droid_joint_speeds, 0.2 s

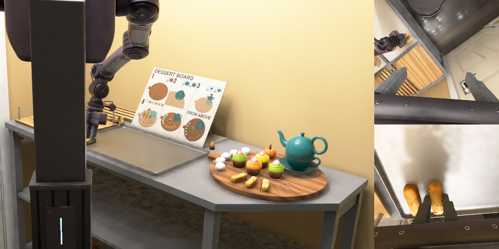R joints 56 4 -88 32 -65 -3 -18, 495 -56 24, -17 18 -97, -75 -67 0, 21. L joints 150 19 -137 83 -81 56 134, 512 191 591, 0 0 -100, 0 100 0, 110. Torso joints 909. Base. Camera -1384 -116 665, 94 -17 -29, -16 -99 5

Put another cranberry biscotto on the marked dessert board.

[0.05, 0.47, 0.18, 0.89, -0.18, -0.28, 0.32, 0.85, 0.01, 0.01, 0.01, 0.02, 0.00, 0.00, 0.02, 0.00, 0.000, 0.000, 0.000, 0.00]
